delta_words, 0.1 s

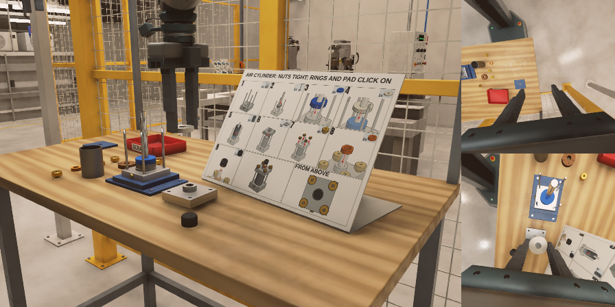R -103 141 813, 0 100 0, 62 0 78, 47. L -639 -156 1345, 0 100 -1, -79 0 61, 70. Base. Camera 1140, 0 24 97, 100 1 0

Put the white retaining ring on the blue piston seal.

R left 48 up 35 away 44 tipaway 0 close 10 L right 0 tipaway 0 B500500500
